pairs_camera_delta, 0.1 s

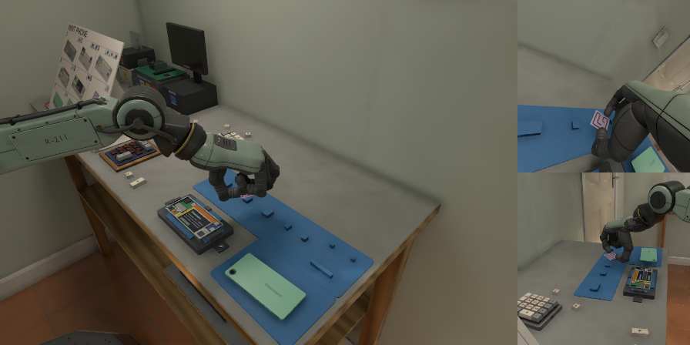R -16 45 664, 21 77 60, 97 -23 -4, 16, tips 22 31 128, 23 78 130, 8 53 83, -13 49 73. Camera 461, -2 -83 -56

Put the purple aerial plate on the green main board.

position x=-15 y=-2 z=-1 rotation rx=+2.4 ry=+9.2 rz=+3.3 grip=-1 thumb thumb_x=+0 thumb_y=+0 thumb_z=+0 index index_x=+0 index_y=-1 index_z=+0 middle middle_x=+0 middle_y=+0 middle_z=+0 ring ring_x=+0 ring_y=+0 ring_z=+0
